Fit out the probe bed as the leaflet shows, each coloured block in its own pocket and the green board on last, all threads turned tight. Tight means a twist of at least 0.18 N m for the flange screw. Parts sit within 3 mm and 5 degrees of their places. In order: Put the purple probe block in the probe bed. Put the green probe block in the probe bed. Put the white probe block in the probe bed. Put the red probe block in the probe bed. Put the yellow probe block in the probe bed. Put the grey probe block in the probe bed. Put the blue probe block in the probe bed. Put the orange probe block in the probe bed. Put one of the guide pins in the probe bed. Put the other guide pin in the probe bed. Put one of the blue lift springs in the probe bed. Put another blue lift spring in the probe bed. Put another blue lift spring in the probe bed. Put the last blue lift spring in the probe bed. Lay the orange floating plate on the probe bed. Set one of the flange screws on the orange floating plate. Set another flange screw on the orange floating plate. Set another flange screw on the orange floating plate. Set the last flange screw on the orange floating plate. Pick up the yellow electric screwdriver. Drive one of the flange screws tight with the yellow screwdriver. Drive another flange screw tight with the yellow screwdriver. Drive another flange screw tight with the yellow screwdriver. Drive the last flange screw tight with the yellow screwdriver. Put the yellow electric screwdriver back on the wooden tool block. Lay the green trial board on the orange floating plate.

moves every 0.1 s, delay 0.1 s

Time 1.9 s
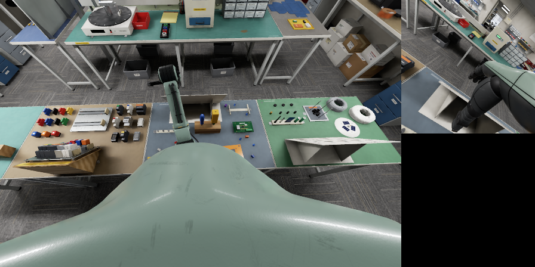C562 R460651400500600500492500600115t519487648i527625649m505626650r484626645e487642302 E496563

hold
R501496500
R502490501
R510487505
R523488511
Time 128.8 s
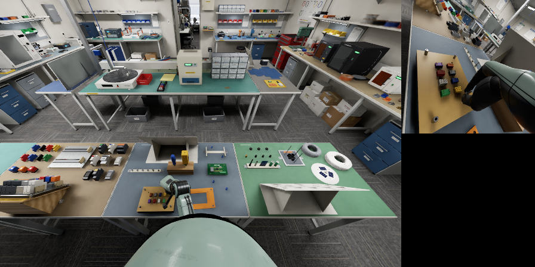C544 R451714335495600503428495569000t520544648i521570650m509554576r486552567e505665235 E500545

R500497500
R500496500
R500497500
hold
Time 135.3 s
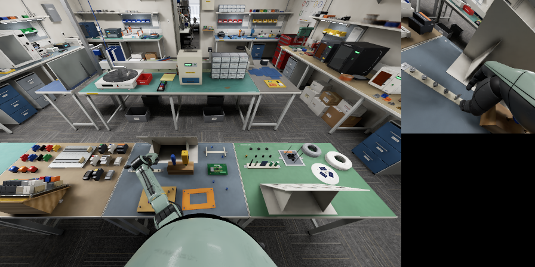C544 R414712379500600500499500600018t520530648i520583650m508552589r486549580e472651281 E500545

hold
R498505500t500503500i500498500
R495511501t500504500i500496500
R494515501t500504500
R495517501501499500500t500504500i501496500
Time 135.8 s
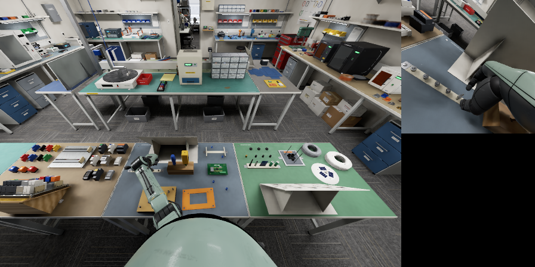C544 R412717379500600500499500600013t520534648i520579650m508552589r486548580e471650282 E500545

R498516500t500503500i501496500
R500512500t500503500
Rt500503500i500496500
R500501500t500503500i500496500
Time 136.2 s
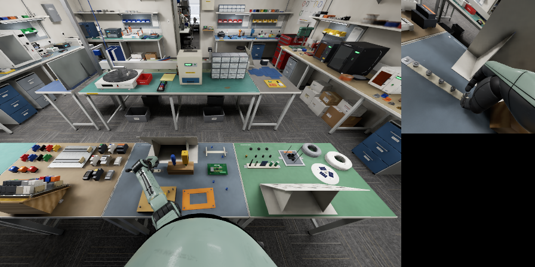C544 R412721379500600500498500600008t520537648i521576650m508552589r486548580e470650283 E500545

Rt500504500
Ri500496500
Rt499504500i500496500
Rt499504500i500496500
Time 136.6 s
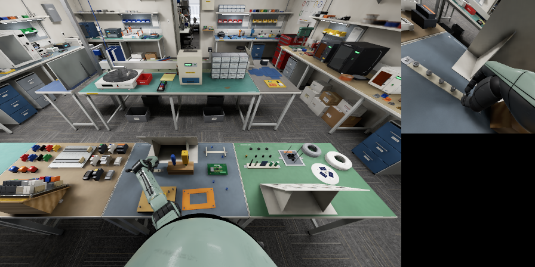C544 R412721379500600500499500600001t520541649i521571650m508552589r486548580e470650283 E500545

Rt499502500i500498500
Rt501502499i501497499m500500499r500500499
R500496500t501506498i501493498m500500497r500500496
R500490500t501509497i501491497m500500496
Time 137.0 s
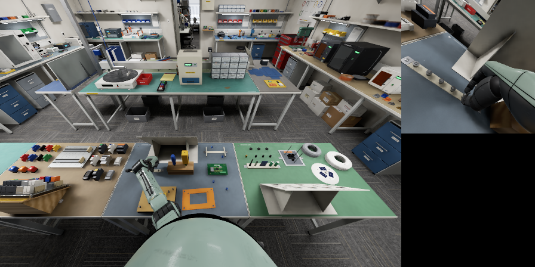C544 R412720379500600500499500600000t520542648i522569650m508553587r486549577e470650283 E500545

R500483499500501500500i501492497m500500496r500500496
R501478496500502500500t501510497i502491497m500500496r500500497
R502474488500504500500m500500496r500500497
R503473478500505500500m500500496r500501497
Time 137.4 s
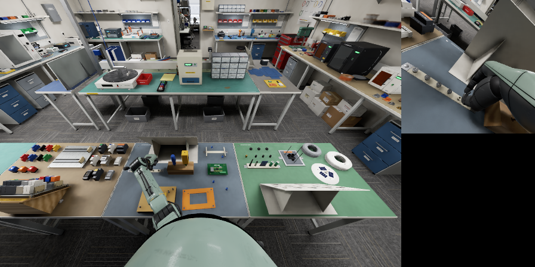C544 R412709375499600501503499600000t520543648i522569650m508553582r486549573e471652280 E500545

R503477466501505500500i501491497m500500496r500501497
R505484457501506499500
R505492452500507499500m500500497r500501497
R505498451500507499500m500500497r500501497
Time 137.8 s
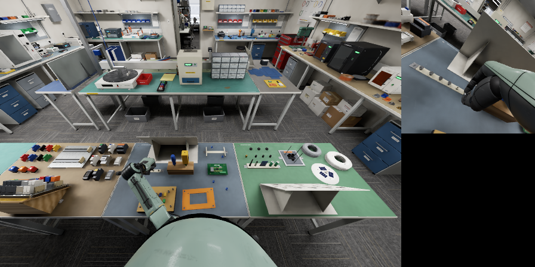C544 R415703357500600503513497599000t520543648i522569650m508553578r486550570e477658268 E500545

R506503451500507499500
R505507453500506500500m500501498r500501498
R504511460500505500500
R504514469499505499500
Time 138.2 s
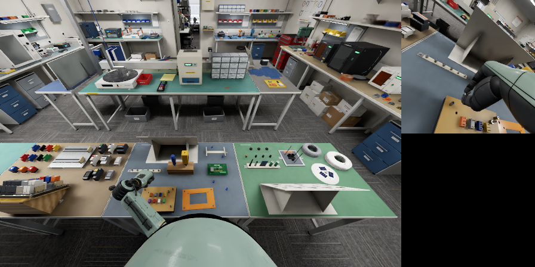C544 R417706338500600504522496598000t520543648i522569650m508554576r486551567e484662256 E500545

R502515482499503499500
R500514493
R500510499t501507498i501493498
R500504500t501504499i500496499
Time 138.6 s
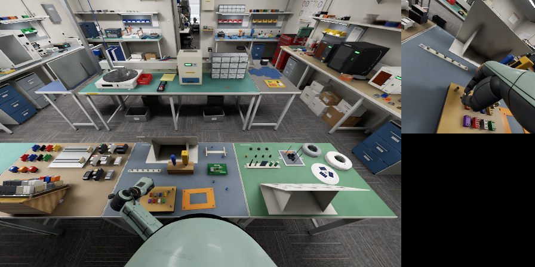C544 R417711334500600504523496597000t520543648i522569650m508554576r486551567e485663253 E500545

Rt501503499i500497499m500500502r500500502
Rm500499503r500499503
Rm500499503r500499503
Rm500499503r500499502
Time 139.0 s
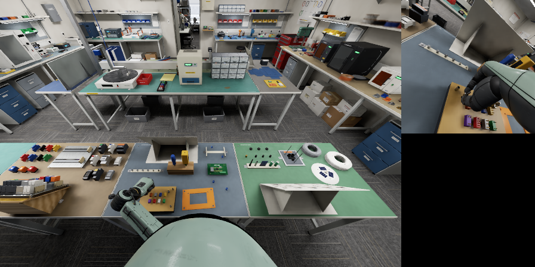C544 R417711334500600504523496597000t520542648i521570650m508553579r486550570e485663254 E500545

hold
hold
R500502500499501501500
R500503500498501501500
R500504500
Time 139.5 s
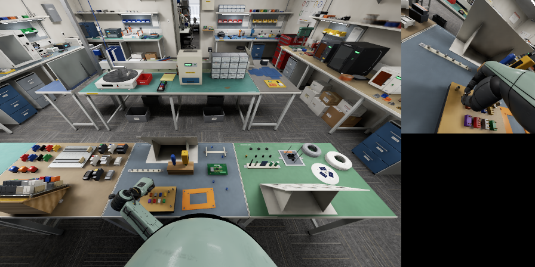C544 R417712334500600503524498597000t520542648i521570650m508552580r486550571e485663254 E500545

R500504500
R500503500
R501503500
hold
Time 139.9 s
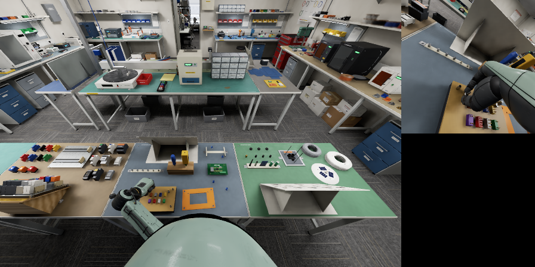C544 R417714334500600502524498597000t520542648i521570650m508553580r486550571e485663254 E500545

R500501500
hold
hold
R500500500t500503499r500500501
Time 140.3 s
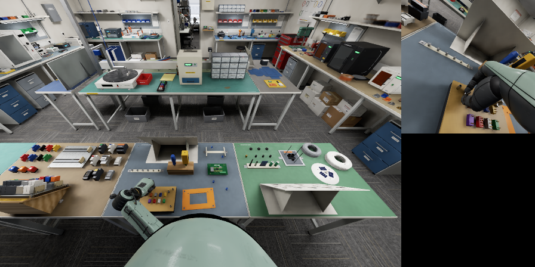C544 R417714334500600502524498597000t520542648i521570650m508553580r486550571e485663254 E500545

R500501500t500501500i500499500r500500501
Rt500499500i500501500r500500499
Rr500500499
Rt500499500i500501500
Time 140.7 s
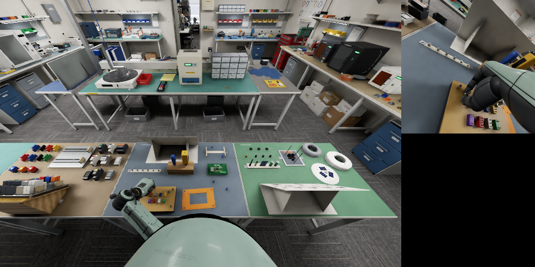C544 R417714334500600502524498597001t520541648i521571650m508553581r486550571e485663254 E500545

Rt500499500i500501500
Rt500497500i499503500
R500499500t500498500
R500495500t500498500m500500503r500499503
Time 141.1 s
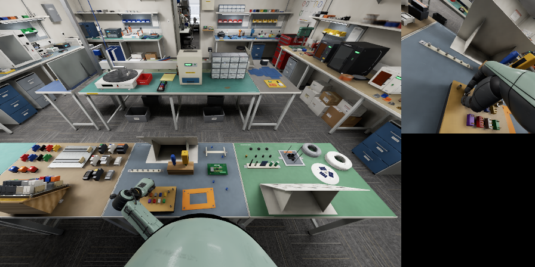C544 R417714334500600502524498597005t520539648i521573650m508553581r486550571e485663254 E500545

R501489500i500502500m500498504r500499506
R505484503t500498500m500498505r500499507
R511482508m500499504r500499505
R522487516r500500503
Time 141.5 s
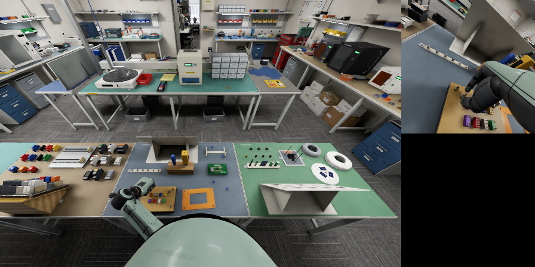C544 R420708336500600502524498597006t520537648i521575650m508551586r486549578e486663254 E500545

R533494523m500501502r500500502
R539498527m500501502
R541500527
R543501522m500501502
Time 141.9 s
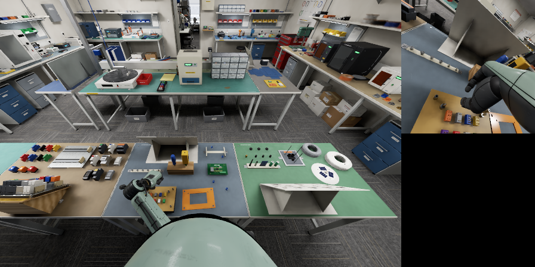C544 R434706346499600501524499597007t520537648i521575650m508551588r486549580e491663254 E500545

R545500515
R546499503501500500500
R545499492
R539500484
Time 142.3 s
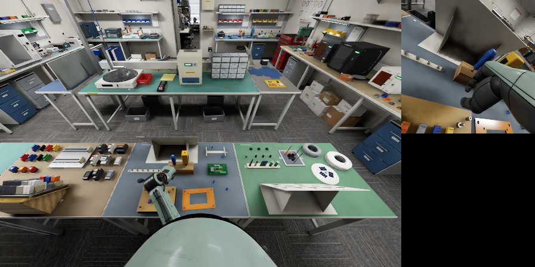C544 R456706350499600501524499597008t520537648i521575650m508552589r486549580e500665247 E500545

R531500481
R520501484
R511501489
R505500495
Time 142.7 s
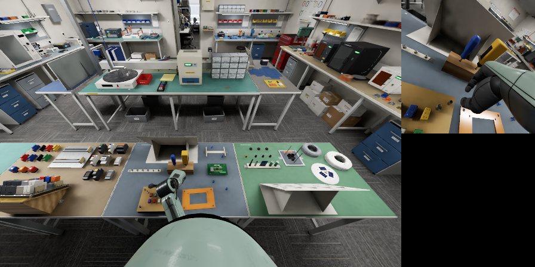C544 R466706343499600502524498597008t520537648i521575650m508552589r486549580e505665238 E500545

R502500498
R500500500
hold
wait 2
Rt500498501i500503501m500500501
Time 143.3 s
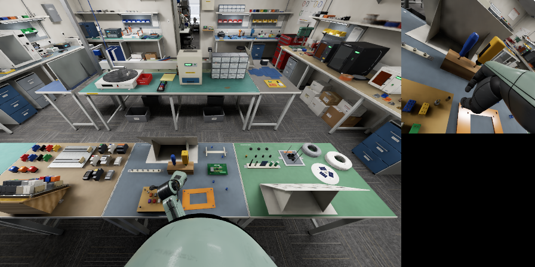C544 R467706343499600502524498597008t520537648i521575650m508552589r486549580e506665237 E500545

Rt499488503i500515503m499501514
Rt499471503i502530503m498511537
Rt500463500i506538499m497543554
Rt501464497i508533497m501564544
Rt501476496i507521496
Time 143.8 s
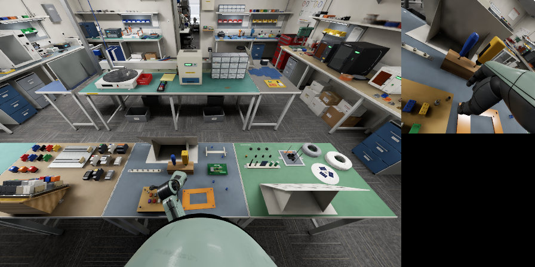C544 R467706343499600502524498597069t519505651i525610652m506576639r486549580e506665237 E500545

Ri504509498m502530503
Ri502503499m501516499
Rm500510500
hold
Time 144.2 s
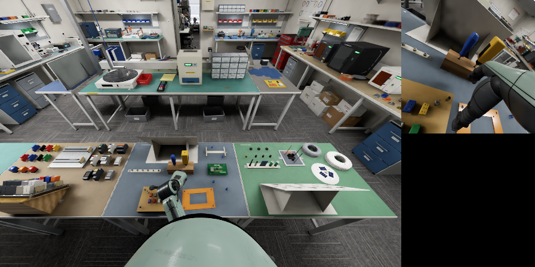C544 R467706343499600502524498597115t520488648i530625649m508623649r486549580e506665237 E500545

hold
R506500503500499500500t500507501i500494501m500496500
R514500506t500511501i500490501m500492500
R525500510500498500500t500513501i500488501m500489500
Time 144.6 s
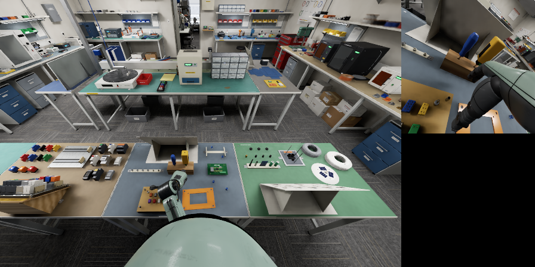C544 R469706344499600502523498597112t520491648i531621650m508624650r486549580e506665237 E500545

R534500513500497500500t499511500i500489500m500489500
R541500516500497500500t499511500i500490500m500489500
R546500517500496499500t500511500i500490500m500489500
R549499515500496499500t500511500i500490500m500489500
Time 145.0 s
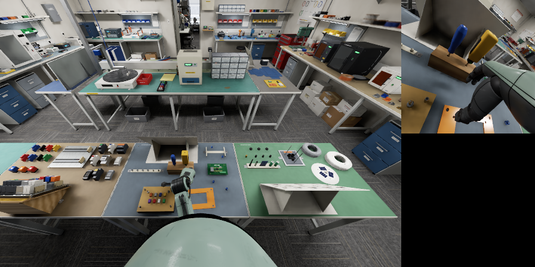C544 R487706351499600501517499598079t519508649i530605650m508608650r486549580e504665237 E500545

R550499513500497499500t500511500i500489500m500489500
R551500510500497499500t500510500i500489500m500489500
R551500506500496499500t500509500i500489500m500489500
R551500502500496499500t500508500i500489500m500489500
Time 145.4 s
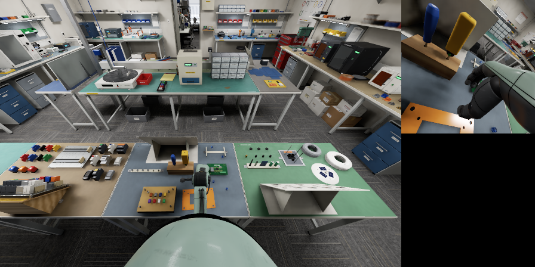C544 R510706356499600500511500599053t519520649i530591650m508594650r486549580e503665241 E500545

R551500497500496499500t500509500i500494500m500489500
R550501490500496499500t500502500i500495500m500495500
R549501485500497499500t500503500m500496500
R547504481500497499500
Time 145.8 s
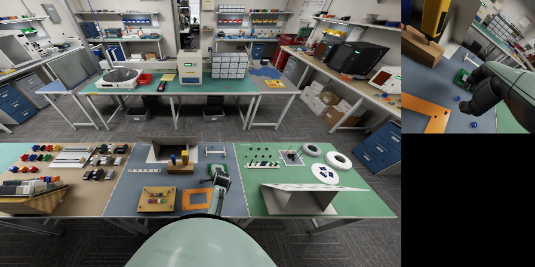C544 R530706353499600500505500600039t519527649i530584650m508585650r486549580e504665243 E500545

R545508481499496499500t500506499i500497499m500497499r500500498
R537514484499497499500t500502500i500499500m500499500r500500501
R527519488499497499500r500500501
R515519493i500501500r500500501
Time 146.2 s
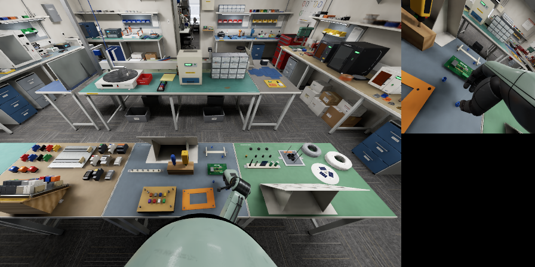C544 R549712345499600500499500600033t519530649i530582650m508583650r486548580e506665245 E500545

R506514498
R501508500500500499500
R500504500
hold
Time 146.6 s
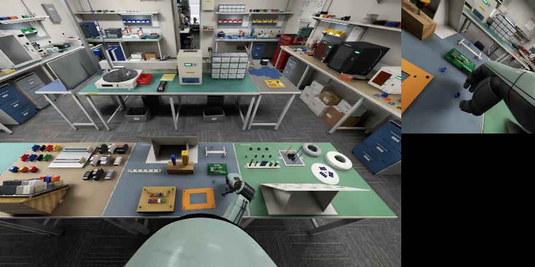C544 R551717344500600500499500600034t519529649i530582650m508583650r486549580e506665245 E500545

hold
hold
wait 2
R496504500t500505500i500497500m500496500
R492508501t500506500i500496500m500495500
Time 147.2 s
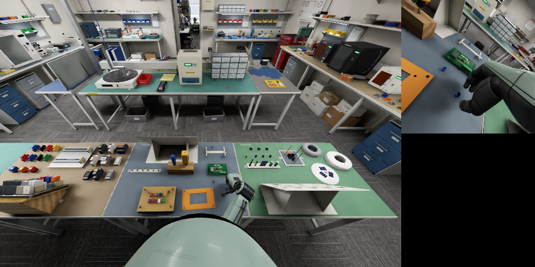C544 R550718344500600500499500600033t519530649i530582650m508582650r486549580e505665244 E500545

R491511501t500506500i500496500m500495500
R493513500t500505500i500496500m500495500
R497512500t500505500i500496500m500495500
R499509500t500505500i500496500m500495500
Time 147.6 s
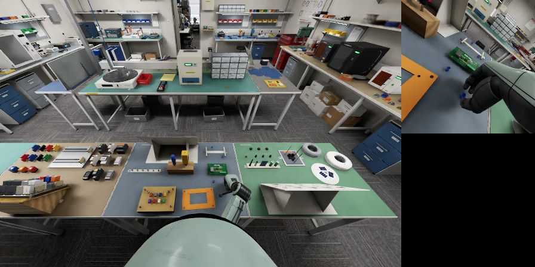C544 R547722345500600499499501600021t519537649i530577650m508576650r486549580e505665243 E500545

Rt500505500i500496500m500495500
Rt500505500i500496500m500495500
R500500500t500505500i500496500m500495500
Rt500505500i500496500m500494500
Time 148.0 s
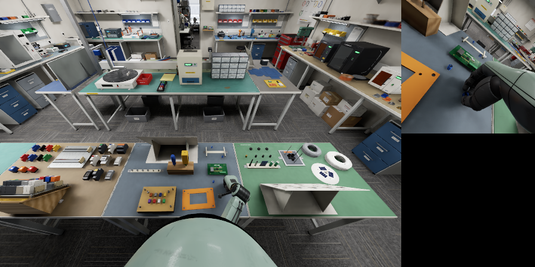C544 R547724345500600500499500600008t520543649i531572650m508569650r486549580e505665243 E500545

Rt500501500i500495500m500497500
Rt500504499i500499500m500499499
Rt501508497i499498499m500498498r500500497
R500499500t501510497m500497498r500500496
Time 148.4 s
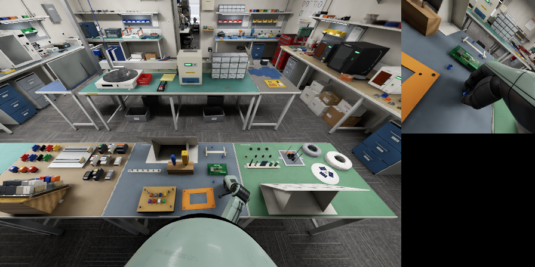C544 R547724345500600500499500600006t520544649i531571650m508568650r486549579e505665243 E500545

R500495500t500506498m500498499
R499490500t500504499r500500497
R498482501r500500497
R496474501m500497499r500500497
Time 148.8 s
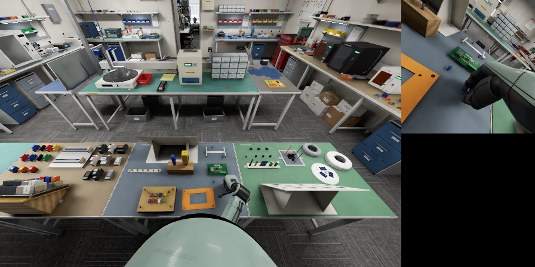C544 R547719345500600500499500600006t520545649i530571650m508568650r486549575e504665243 E500545

R490467502500499501500r500501497
R483463504t500506498r500501497
R472464507500500500500i500496499
R462469509t500507497i500496498m500497498r500501497
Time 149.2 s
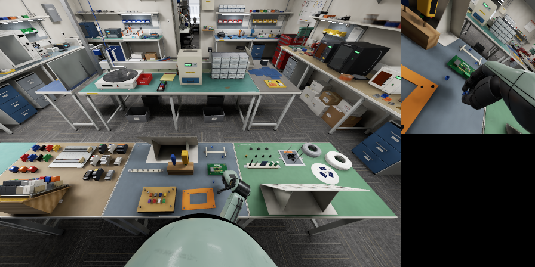C544 R541706346500600500498500600005t520545649i530571650m508567650r486550571e504665243 E500545

R455477510t500507498
R451484511501500501500r500501498
R449491512i499496499r500501498
R449496512
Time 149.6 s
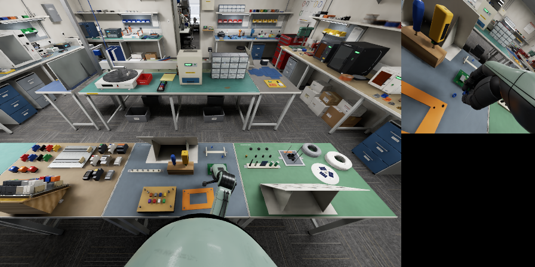C544 R518696351500600501499499600004t519546648i531571650m508566649r486551568e503665241 E500545

R448499511
R448500509
R448501506501499501500
R448500504
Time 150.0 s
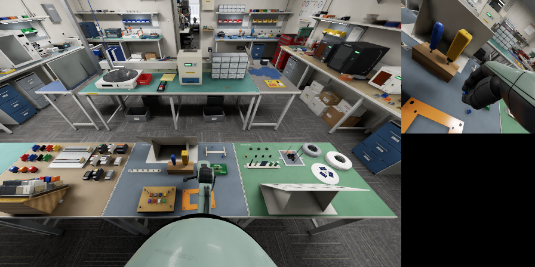C544 R494696355500600501498499600004t519546648i531571650m508566649r486551567e503665242 E500545

R447500501
R447500499
R448500497
R448500494500499502500
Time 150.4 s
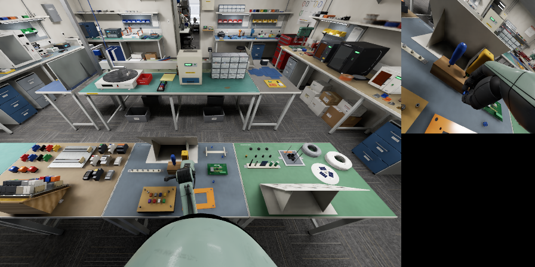C544 R473696355500600502498498600004t519546648i531571650m508566649r486551567e502665246 E500545

R448500492501499502500
R448500489t501506498i499495498m500499500
R448500487
R449500486
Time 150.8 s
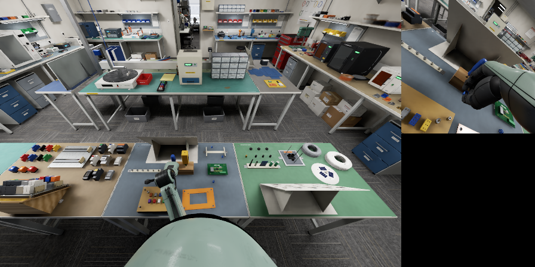C544 R447696350499600503498497600004t519546648i531571649m508567650r486551567e498665249 E500545

R450501485
R450503484
R451506484
R455508485501499501500
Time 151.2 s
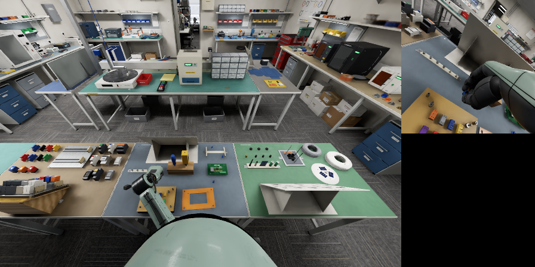C544 R425697342499600503498497600004t519546648i531571649m508567650r486551567e491663253 E500545

R472506491
hold
R501500500499500501500
Rt501503499m500499500r500500501
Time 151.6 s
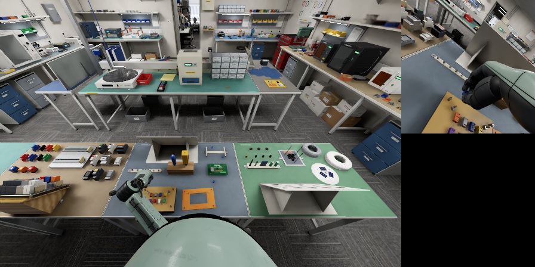C544 R417699340499600504497496600004t519546648i531571649m508567650r486551567e488663254 E500545

R498501500i499496499r500500502
R487509496
R478517493r500499502
R483518495
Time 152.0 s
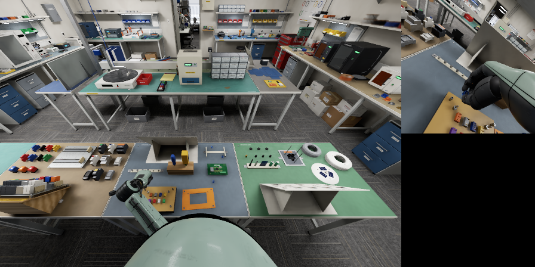C544 R412703338499600503497497600005t520545648i531571650m508567650r486551569e486663255 E500545

R493515498t502505499m500499499
R500509499t502506499i498495499
R501503500t501504499i499496499
R501501500
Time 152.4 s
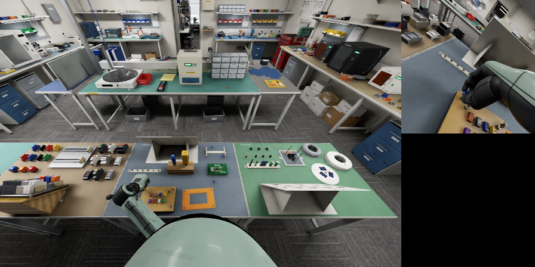C544 R410707338498600503497496600004t520545649i531571650m508566649r486550570e485662255 E500545

hold
Rm500500501
R500500500
hold
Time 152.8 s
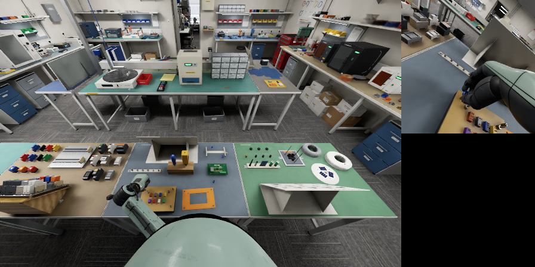C544 R411707338498600503497497600005t520545649i531571650m508567650r486550570e485662255 E500545

hold
R501502499501500500500
R502503498
R502505499
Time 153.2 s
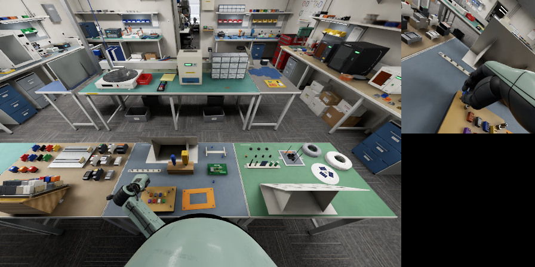C544 R411708337498600504497496600005t520545649i531571650m508567650r486550570e486663254 E500545

R500505500
R500508500
R500509500
R500508500
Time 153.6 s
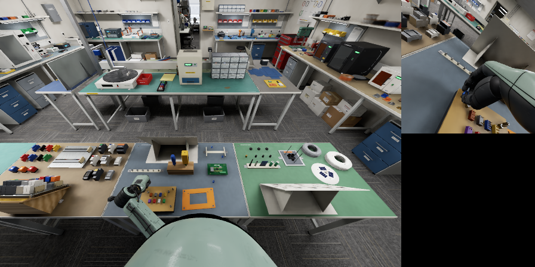C544 R411712337498600504497496600005t520545649i531571650m508567650r486550570e487663254 E500545

R500507500
hold
hold
hold
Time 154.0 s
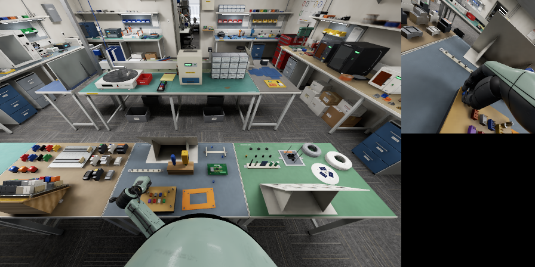C544 R411714337498600504497496600005t520545649i531571650m508567650r486550570e487663254 E500545

R500501500t501502499i499498499
Rt501500500i500499500
Rt500499500i500501500m500501500
Ri500501500
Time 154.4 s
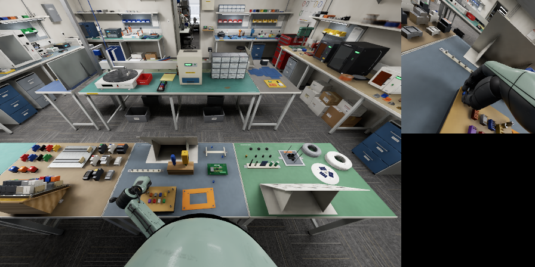C544 R411714337498600504497496600006t520544649i531572650m508567650r486550570e487663254 E500545

Rt500499500i500501500m500502500
Rt500499500i500501500m500502500
Rt500495500i500505500m500507500
R500499500t500491500i500509500m500512500r500499505
